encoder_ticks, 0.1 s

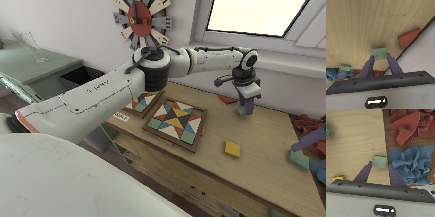R joints 91 58 -83 95 -89 98 54, 479 -331 65, -1 0 -100, -29 -96 0, 63. L joints 95 -9 -101 38 113 -57 -22, 631 -149 62, 22 -47 -86, 91 42 0, 48. Torso joints 296. Base. Head 27 46. Camera 142 36 425, 62 31 -72, 45 -89 0
3082,2708,1100,3128,1039,3160,2660,63,3123,1948,894,2484,3338,1402,1793,48,296,0,0,2048,2354,2575

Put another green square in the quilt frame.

3084,2707,1101,3127,1040,3163,2661,63,3146,2003,897,2560,3342,1399,1796,43,294,0,0,2048,2355,2574
